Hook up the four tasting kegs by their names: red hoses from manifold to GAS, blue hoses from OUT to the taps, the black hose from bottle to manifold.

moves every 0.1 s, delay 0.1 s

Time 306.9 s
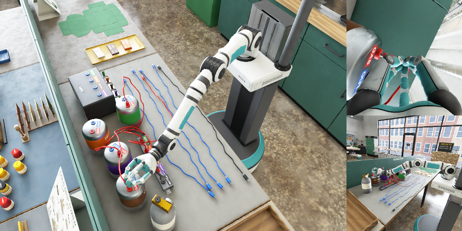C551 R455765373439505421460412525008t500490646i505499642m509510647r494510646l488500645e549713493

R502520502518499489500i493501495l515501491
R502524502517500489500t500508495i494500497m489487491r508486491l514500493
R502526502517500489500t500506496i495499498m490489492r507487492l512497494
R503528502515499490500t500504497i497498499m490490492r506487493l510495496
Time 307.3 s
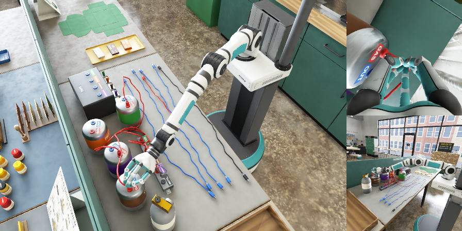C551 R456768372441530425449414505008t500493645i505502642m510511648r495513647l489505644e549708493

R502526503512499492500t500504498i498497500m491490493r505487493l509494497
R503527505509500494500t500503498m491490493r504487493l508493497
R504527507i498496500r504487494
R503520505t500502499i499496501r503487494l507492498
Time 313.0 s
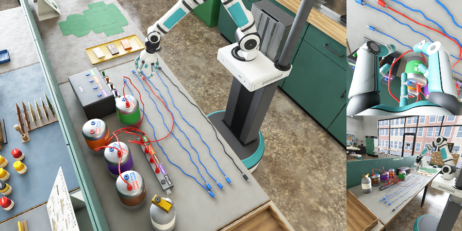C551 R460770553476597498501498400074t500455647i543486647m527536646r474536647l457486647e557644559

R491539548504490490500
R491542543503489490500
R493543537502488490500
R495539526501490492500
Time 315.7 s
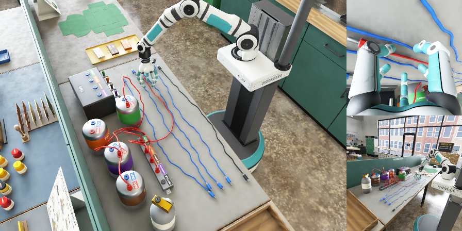C551 R460815574505595469512469406074t500455647i543486647m527536646r474536647l457486647e525681579

R505501502
R509501503
R511500504
R511500504t500497501
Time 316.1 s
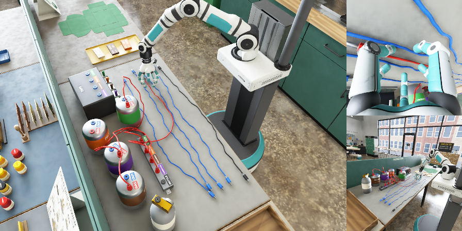C551 R462816575505595470512469406073t500457646i543486647m527536646r474536647l457486647e525681579

R511500504
R510499504
R507493503t500496501
R502486501501500500500
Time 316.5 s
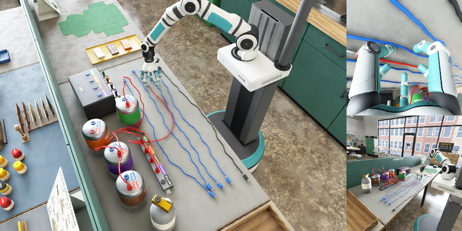C551 R465816577505595469511469406074t500456647i543486647m527536646r474536647l457486647e526678581

R494479501506500501500t500499500
R488476501511500502500t500501500
R484477502515500502500
R483479503516500502500
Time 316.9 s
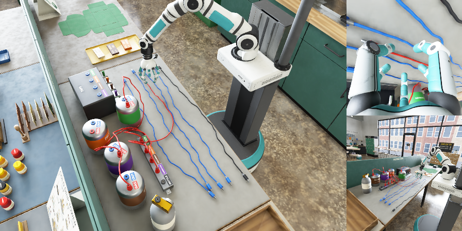C551 R462807578503598481512480403075t500454647i543486647m527536646r474536647l457486647e529673577

R485484502514500503500
R488490502510500502500
R494495501506500501500
hold
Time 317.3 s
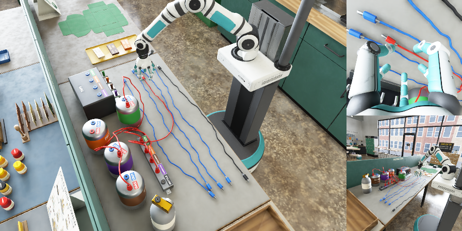C551 R455802579500600499512499401074t500455647i543486647m527536646r474536647l457486647e530670571

hold
hold
hold
R503507503500499500500t500503500i498500500m499499500r501498500l502500500
R504515505500498500500t500506500i495501500m497496500r503495500l506502500
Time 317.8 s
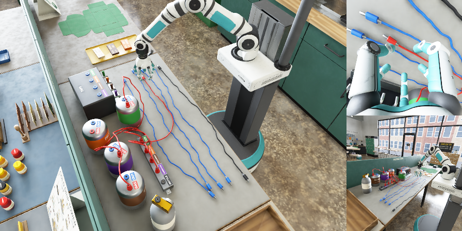C551 R455801579500600500512500401074t500455647i543486647m527536646r474536647l457486647e530670571

R504519506t500509500i492502500m495493500r505493500l509503500
R503519505500499500500t500511500i490503500m494492500r506491500l511503500
R503519505i489504500m493491500r507491500l511503500
R503519504500499501500t500506500i495502500m496495500r503495500l506502500
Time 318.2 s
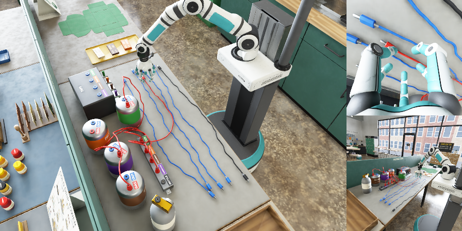C551 R456809582500600500514500401059t500463647i537488647m523531646r478530647l465489647e527674572

R503516503t500505500i495502500m497496500r503496500l504502500
R502512501t500503499i497501499m499498499r502497499l504501499
R501509500t500509496i488504495m493491496r508490495l512504495
R501508500t500501500i498500500m499498500r501499500l501500500
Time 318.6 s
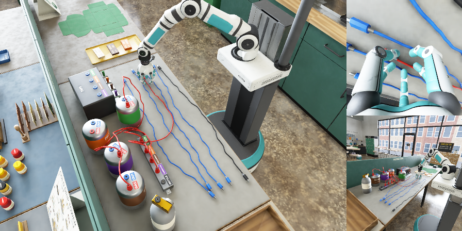C551 R457817583500600500515500401045t500470647i530491647m518525646r482524647l472491647e525679573

R501506500
R501503500
Rt500496501l496499501
Rm501502501r498503501l496499501
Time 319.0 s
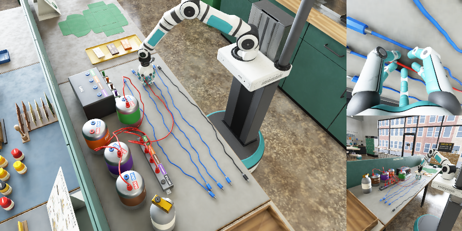C551 R457819583500600500515500401037t500474646i526492646m516522646r485521646l475492646e524680574

Rt500496501i503499501r497504501
R502503500m501503501l496499501
Rt500499501i501500501m500501501r499501501l499500501
R501503502t500503501i497501501m498498501r502496501l504501501
R500503504t500507501i494502501m496495501r505493501l507502501
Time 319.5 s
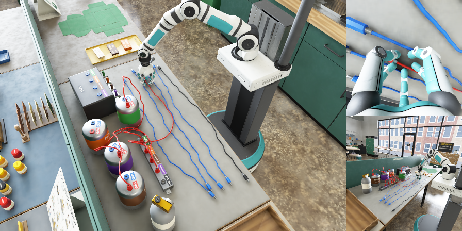C551 R457819583499600500515500401040t500472646i526492646m516522646r484523646l474492646e524680574

Rt500510500i490503500m494492500r506491500l510503500
Rt500512500i489503500m493490500r507490500l512503500
R502504501t500511500i489503500m493490500r506491500l500499500
R503504500t500508496i489503494m493491494r507490494l513503494
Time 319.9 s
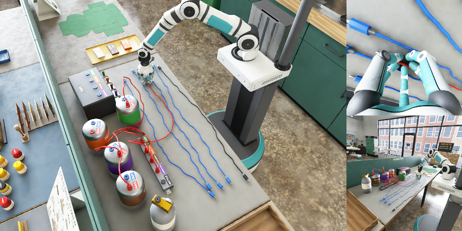C551 R456819584499600500515500401020t500483647i517495647m512515647r490514647l481495647e524681574

Rt500516490i479507486m485481485r515481485l525507485
Rt500522485i473509479m481475478r520475477l534511478
Ri479507485m481477480r518476480l530510480
Rt500519488r517477480
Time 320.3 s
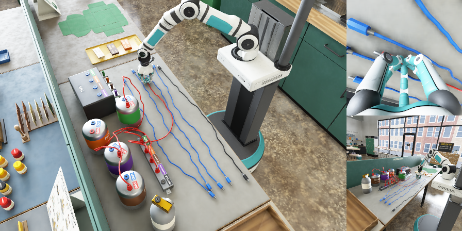C551 R456820584499600500515500401010t500488645i506498641m509509645r492510645l487495645e524681574

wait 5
R502501500
R502497500
R503490499
R503479495t500517490i484505488m484482484r516479483l525509483
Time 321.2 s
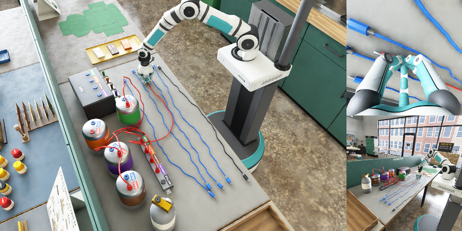C551 R456819584500600500515500401009t500488645i506498642m509509645r492510646l487495645e524681574

R505470491500501501500t500511494i491503495m489488491r511486490l517506490
R509462484500505504500t500508496i495501497m491491493r509489493l514505493
R512457477500510507500
R516454469499512509500
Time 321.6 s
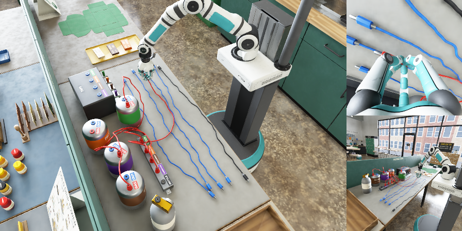C551 R458807580497600500512500401010t500488646i505498642m510509646r492510646l487495646e530670571

R519453462498512511500
R520453459497511512500
R520456457496510512500
R520458456495510512500t500510494i493503496m489490492r509488491l516506491
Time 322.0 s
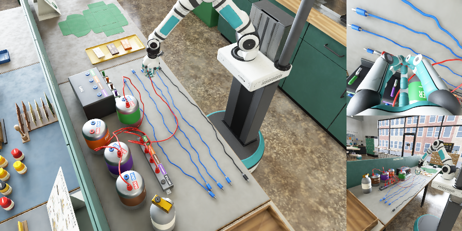C551 R465787564480598500494499400010t500488646i506497642m510508646r492510646l486495646e547651563

R520460455493509512500t500512493i491504494m487488490r511485489l519507489
R520461453491508512500t500510494i493503496m489491492r509488491l516506491
R519463452490507512500t500512493i491504494m487488490r511485489l519507489
R518464452488506512500t500514491i488505491m485486487r513483486l521508486
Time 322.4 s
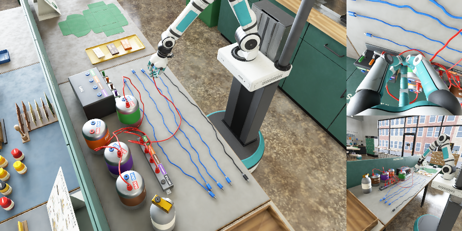C551 R473769543461592495481486403010t500488646i505498642m510508646r492510646l487495646e568638557

R517465451486505512500t500516490i486505489m484483485r515480484l524508484
R514467451485505511500t500518488i483506486m482481482r516478481l526509481
R512468450485504509500t500520487i481507485m481479480r517476479l529510479
R508469447483503508500
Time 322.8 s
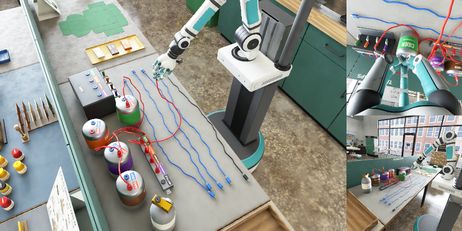C551 R480753521444581482478464409009t500488646i505498642m510508646r492510646l487495646e585633556

R505471444482503508500i481507484
R499474442481503506500r517476478
R491476440479504505500
R479482443479505503500
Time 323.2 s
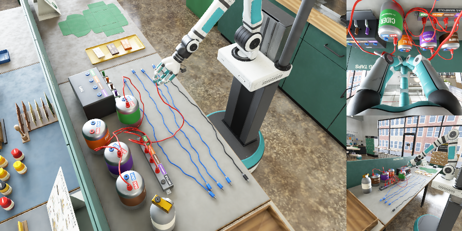C551 R481740497434567466478440423009t500488646i505498642m510508646r493510646l487495646e590632555

R467489448479506502500
R456497455479507501500
R449504463479509501500
R445509471479510500500
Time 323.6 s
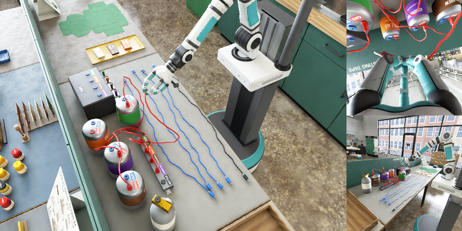C551 R467735474428552454474418448009t500488646i505498642m510508646r493510646l487495646e577636546

R442513477479511500500
R440515482478510501500
R440518485477510501500
R440520487477509502500
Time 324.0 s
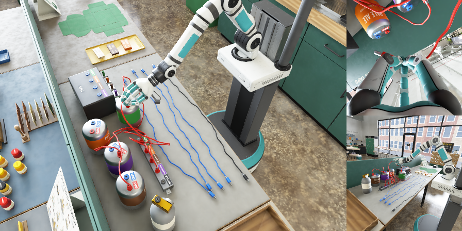C551 R442739461421537451469407481009t500488646i505498642m510508646r493510646l487495646e557649533

R441522488477508503500
R445523489477507503500
R450523490478505504500
R458521492481504505500m481480480
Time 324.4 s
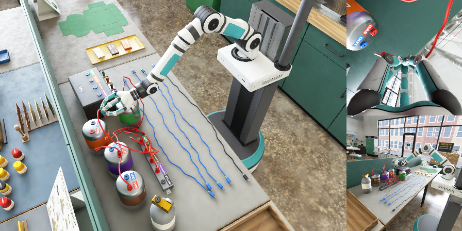C551 R417748454414517451471406518009t500488646i505498642m510508646r493510646l487495646e538672525

R467520493484503505500
R477515495490501504500
R486510499496500502500
R493504502
